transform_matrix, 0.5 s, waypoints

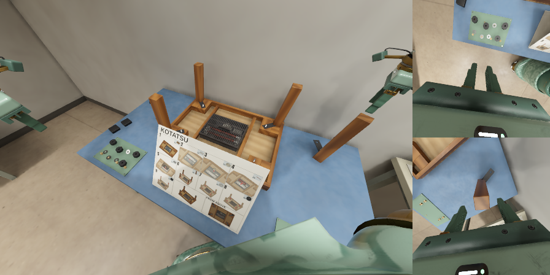R 387 -698 341, -2 0 -100, 50 -87 0, 70. L 555 382 359, 21 5 -98, -67 -72 -18, 21. Base. Head -15 50. Camera 152 -20 639, 62 -17 -77, -26 -97 0
right matrix: 0.868 0.496 -0.015 0.387 0.496 -0.868 -0.005 -0.698 -0.016 -0.003 -1.000 0.341; gripper: 0.070
left matrix: 0.708 -0.674 0.211 0.555 -0.696 -0.716 0.048 0.382 0.119 -0.181 -0.976 0.359; gripper: 0.021
base: 0.000 0.000 0.000
head: -0.263 0.871

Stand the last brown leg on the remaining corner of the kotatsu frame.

right matrix: 0.928 0.374 0.010 0.372 0.374 -0.928 0.013 -0.706 0.014 -0.009 -1.000 0.330
left matrix: 0.708 -0.674 0.211 0.555 -0.696 -0.716 0.049 0.382 0.118 -0.181 -0.976 0.358
